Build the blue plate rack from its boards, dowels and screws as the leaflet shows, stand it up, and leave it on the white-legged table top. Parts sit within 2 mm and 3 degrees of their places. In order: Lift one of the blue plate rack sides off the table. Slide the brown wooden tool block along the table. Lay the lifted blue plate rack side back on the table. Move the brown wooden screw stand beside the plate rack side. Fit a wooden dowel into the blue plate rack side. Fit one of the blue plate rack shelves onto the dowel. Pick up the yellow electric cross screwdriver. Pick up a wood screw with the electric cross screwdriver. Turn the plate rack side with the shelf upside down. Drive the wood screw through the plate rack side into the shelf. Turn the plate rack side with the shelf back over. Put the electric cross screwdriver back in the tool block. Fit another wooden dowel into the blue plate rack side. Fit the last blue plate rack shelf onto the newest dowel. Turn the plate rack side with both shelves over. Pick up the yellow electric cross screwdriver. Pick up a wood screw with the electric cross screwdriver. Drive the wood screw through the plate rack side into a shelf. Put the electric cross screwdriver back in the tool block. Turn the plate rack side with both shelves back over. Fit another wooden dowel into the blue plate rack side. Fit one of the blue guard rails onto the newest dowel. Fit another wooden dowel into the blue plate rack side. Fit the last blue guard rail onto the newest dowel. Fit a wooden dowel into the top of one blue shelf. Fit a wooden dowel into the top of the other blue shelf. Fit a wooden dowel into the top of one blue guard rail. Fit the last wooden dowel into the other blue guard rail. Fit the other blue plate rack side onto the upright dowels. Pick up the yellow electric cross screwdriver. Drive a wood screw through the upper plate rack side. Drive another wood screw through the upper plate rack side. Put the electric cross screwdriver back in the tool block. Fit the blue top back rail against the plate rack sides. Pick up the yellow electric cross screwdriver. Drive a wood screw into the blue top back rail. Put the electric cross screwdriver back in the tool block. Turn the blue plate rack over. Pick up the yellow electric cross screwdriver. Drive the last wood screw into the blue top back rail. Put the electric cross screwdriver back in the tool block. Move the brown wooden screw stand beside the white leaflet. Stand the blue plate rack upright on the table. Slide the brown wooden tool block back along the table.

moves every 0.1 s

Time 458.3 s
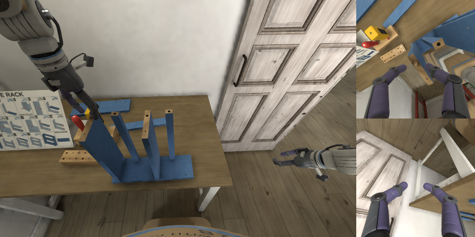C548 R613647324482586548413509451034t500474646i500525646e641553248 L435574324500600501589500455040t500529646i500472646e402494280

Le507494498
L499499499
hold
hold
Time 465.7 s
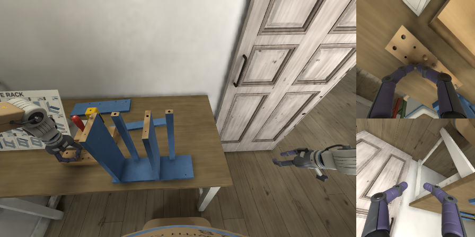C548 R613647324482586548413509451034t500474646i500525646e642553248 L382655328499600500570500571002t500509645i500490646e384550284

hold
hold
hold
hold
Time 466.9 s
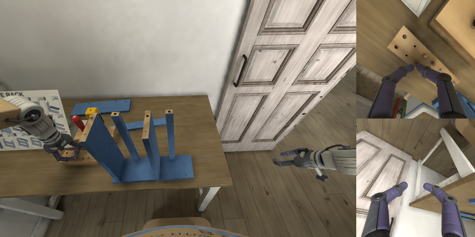C548 R613647324482586548413509451034t500474646i500525646e642553248 L382652328499600500570500571002t500509645i500490646e383548283

L500490499
L500490499
L499493499
hold
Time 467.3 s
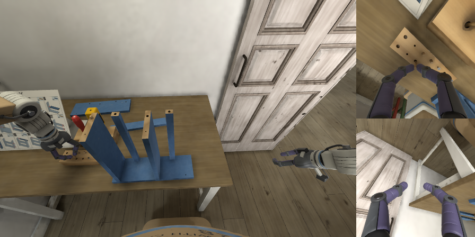C548 R613647324482586548413509451034t500474646i500525646e642553248 L382649328499600500570500571002t500509645i500490646e382546283

hold
hold
L500492498
L500484499
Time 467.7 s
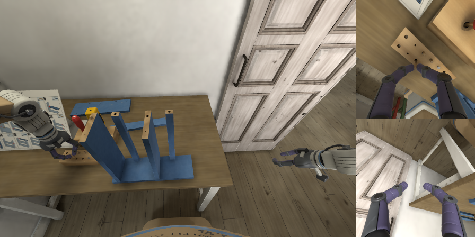C548 R613647324482586548413509451034t500474646i500525646e642553248 L382647328499600500570500571002t500509645i500490646e381545283

L502473500
L505464500
L509453500
L511445498
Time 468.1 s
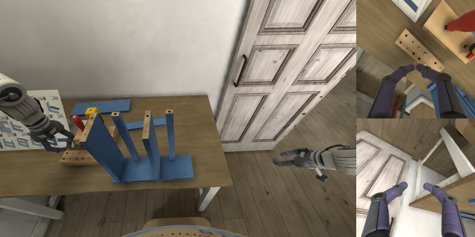C548 R613647324482586548413509451034t500474646i500525646e642553248 L385630328499600501570500571002t500509645i500490646e379537280

L514443495
L517442492
L520444489e503465494
L523446487499501499500e508458494
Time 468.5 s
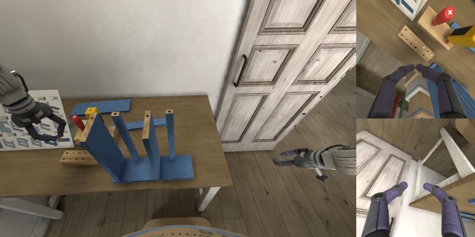C548 R613647324482586548413509451034t500474646i500525646e642553248 L391609326499600501570500571002t500509645i500490646e377523276

L526448485499503499500e511457493
L530449483498504500500e513460493
L535453483498504500500e517462495
L539458485499505499500e520466497
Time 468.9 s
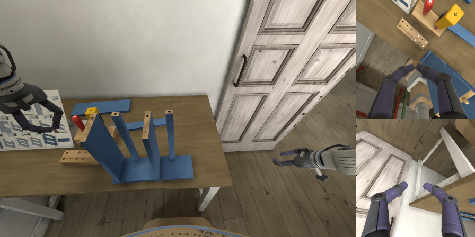C548 R613647324482586548413509451034t500474646i500525646e642553248 L406585319499600501574500567002t500509645i500490646e381506272

L545463487499505499500e525467499
L549469490499505499500e530471504
L553475497499505500500
L555482503499505499500
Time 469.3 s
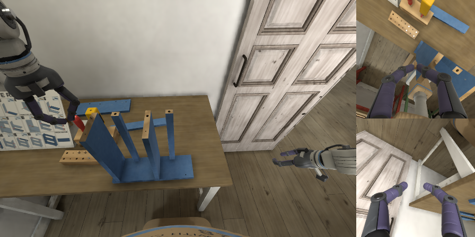C548 R613647324482586548413509451034t500474646i500525646e641553248 L427573317498600501579501561002t500509645i500490646e393494273

L555491511499505499500
L554496516499505499500
L546500518500504499500
L535502516500503499500
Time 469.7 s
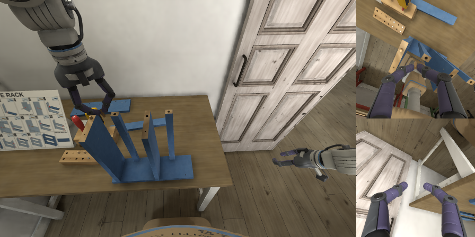C548 R613647324482586548413509451034t500474646i500525646e641553248 L449572324499600500583501556002t500509645i500490646e410492282

L519502510
hold
hold
L498498498501500499500
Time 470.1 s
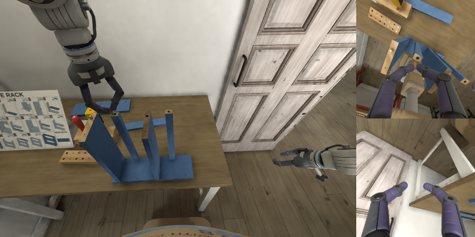C548 R613647324482586548413509451034t500474646i500525646e641553248 L452573325499600500583501555002t500509645i500490646e416493284

hold
B500499500
B500491500
B500478500
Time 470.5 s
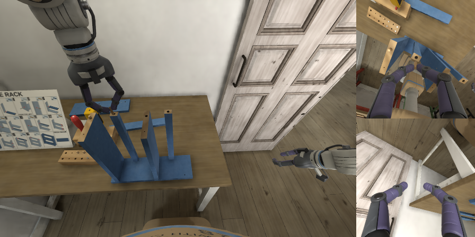C548 R614647324482586548413509451034t500474646i500525646e642553248 L452573326500600500583500555002t500509645i500490646e416493284

B500465500
B500458499
Lt500487494 B500457499
B501462499
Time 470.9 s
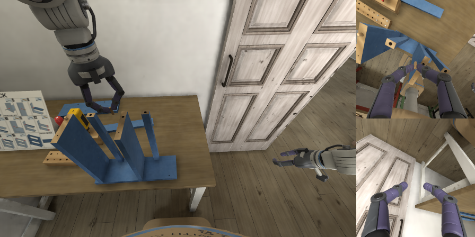C548 R612648324482586548413509451034t500474646i500525646e638553248 L452573325499600500583500555002t500509645i500490646e412493284

B500475499
hold
hold
hold
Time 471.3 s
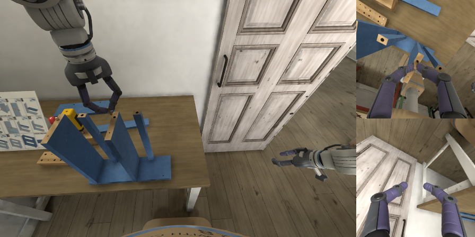C548 R612647324482586548414509451034t500474646i500525646e641553248 L450573325500600500583500555002t500509645i500490646e413493284

hold
hold
hold
hold
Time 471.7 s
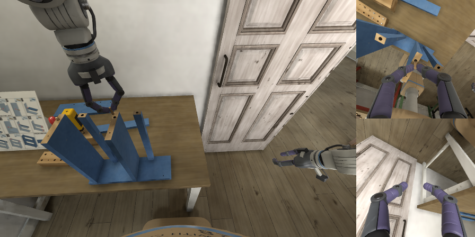C548 R613648324482586548413509451034t500474646i500525646e641553248 L452573325500600500583500555002t500509645i500490646e415493284

hold
L498500499
L500500499500499500500
R500499499
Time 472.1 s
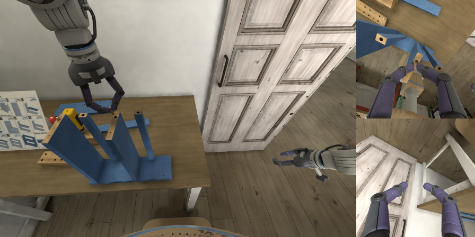C548 R613647324482586548413509451034t500474646i500525646e641553248 L452573326500600500583500556002t500509645i500490646e416493284

hold
hold
hold
hold
L499503499
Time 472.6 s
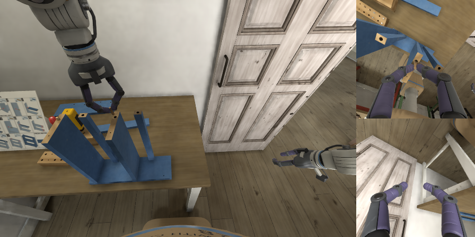C548 R613647324482586548413509451034t500474646i500525646e641553248 L452573326500600500583500556002t500509645i500490646e415493284

L500507499
L500507499
L499504499
L498502498
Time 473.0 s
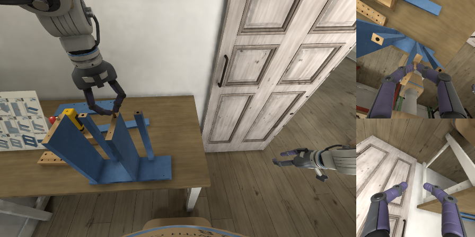C548 R613647324482586548413509451034t500474646i500525646e641553248 L452576326500600500583500556002t500509645i500490646e415494286

L499502498
L499503498
L498503499
L498502499
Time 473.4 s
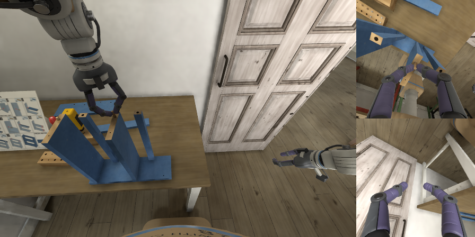C548 R613648324482586548413509451034t500474646i500525646e641553248 L452577326500600500583500556002t500509645i500490646e415495286

hold
hold
L498500499t500493497i500509496
L498499499t500501500i500501500
Lt500502500i500498500
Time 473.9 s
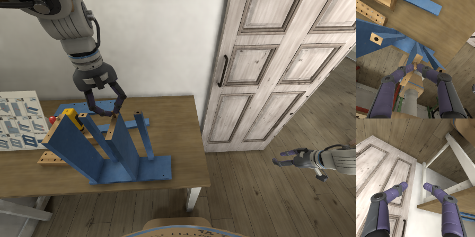C548 R613647324482586548413509451034t500474646i500525646e641553248 L452577326500600500583500556005t500510646i500489646e415495286

Lt500504500i500496500
Lt500510500i500490500
L499501498t500518500i500483500
L499507498t500514500i500487500
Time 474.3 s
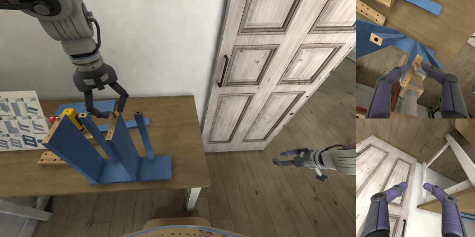C548 R613647324482586548413509451034t500474646i500525646e641553248 L452578326500600500583500556031t500525646i500477646e415495286

L499515498t500507500
L499521499
L499522499
L499526498
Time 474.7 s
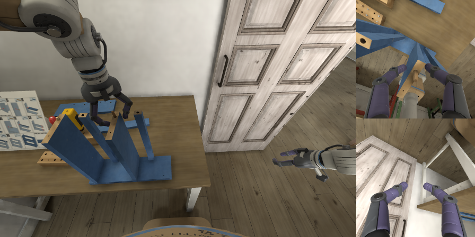C548 R613647324482586548413509451034t500474646i500525646e641553248 L452586326500600500583500556039t500528646i500473646e414500289

L499530498
L499530498
L499526499
L499519499
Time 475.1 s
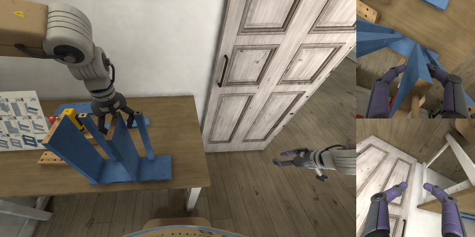C548 R613647323482586548413509451034t500474646i500525646e641553248 L452600326500600500583501556039t500528646i500473646e413507293

L499514498
L498513498
L498516498
L498519498
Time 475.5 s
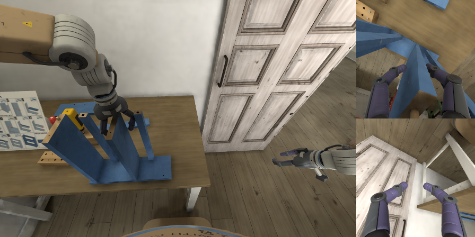C548 R613648324482586548413509451034t500474646i500525646e641553248 L452603327500600500583500556039t500528646i500473646e413510295

L498520498
L497518497
L497516497
hold
hold
